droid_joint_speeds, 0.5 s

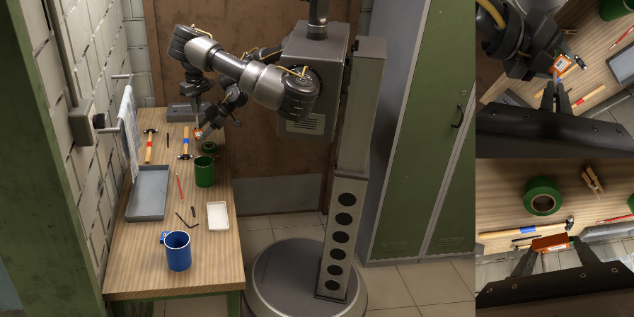R joints 55 29 -80 125 -54 -67 118, 481 -60 85, 64 36 -68, -49 87 0, 69. L joints 104 -13 -109 78 -71 18 147, 495 -78 180, 0 0 -100, 57 82 0, 7. Torso joints 757. Base. Camera -58 1333 971, 22 -80 -56, -97 -26 -1

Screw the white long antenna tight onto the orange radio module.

[0.00, 0.00, 0.00, 0.00, 0.00, 0.00, 0.00, 0.46, 0.07, -0.01, -0.11, 0.05, 0.15, 0.07, -0.84, 1.00, 0.000, 0.000, 0.000, 0.000]
